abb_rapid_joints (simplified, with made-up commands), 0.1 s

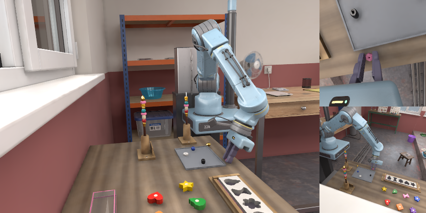R joints 23 54 29 97 -83 65 -60, 596 -124 15, -2 -42 -90, -100 5 0, 17. Torso joints 497. Camera 1278 -432 330, -97 13 -19, 14 99 -4
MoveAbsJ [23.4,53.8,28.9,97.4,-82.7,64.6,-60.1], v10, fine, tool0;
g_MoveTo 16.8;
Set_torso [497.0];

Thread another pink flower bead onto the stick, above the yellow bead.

MoveAbsJ [23.5,52.9,29.1,97.7,-82.0,65.1,-60.3], v40, fine, tool0;
g_MoveTo 0.0;
